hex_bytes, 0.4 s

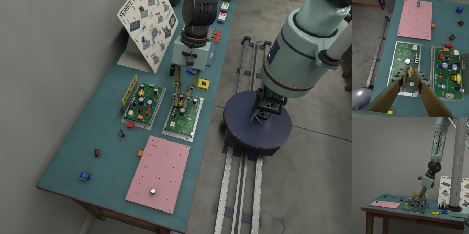R 76 719 552, -8 95 -32, -96 1 27, 21. Base. Camera 772, 6 84 55, 100 -7 0

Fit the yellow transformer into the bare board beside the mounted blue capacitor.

7FA7FF810800800800CA0800800800
